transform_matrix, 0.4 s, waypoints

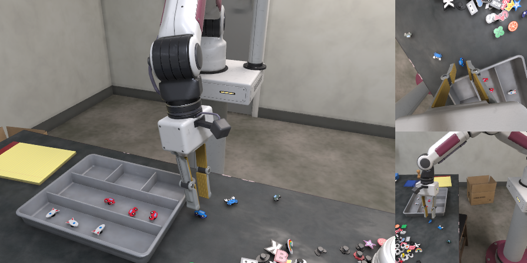R 657 211 54, 3 16 -99, 98 -22 -1, 31. Camera 1122 386 466, -82 -31 -47, -36 93 1
matrix: 0.215 0.976 0.031 0.657 0.962 -0.217 0.163 0.211 0.165 -0.005 -0.986 0.054; gripper: 0.031

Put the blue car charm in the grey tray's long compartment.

matrix: 0.209 0.977 0.035 0.660 0.962 -0.212 0.170 0.218 0.173 -0.002 -0.985 0.020
